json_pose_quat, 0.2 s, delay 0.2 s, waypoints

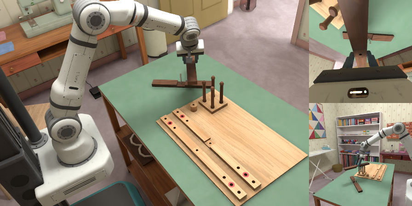R 655 76 185, 21 37 -90, -87 50 0, 40. Base. Camera 115 -828 873, 26 71 -65, 88 -45 -14
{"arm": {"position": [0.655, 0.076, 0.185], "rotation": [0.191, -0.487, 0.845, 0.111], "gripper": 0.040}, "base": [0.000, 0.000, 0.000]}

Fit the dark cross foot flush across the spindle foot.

{"arm": {"position": [0.641, 0.148, 0.128], "rotation": [0.196, -0.443, 0.869, 0.101], "gripper": 0.025}}
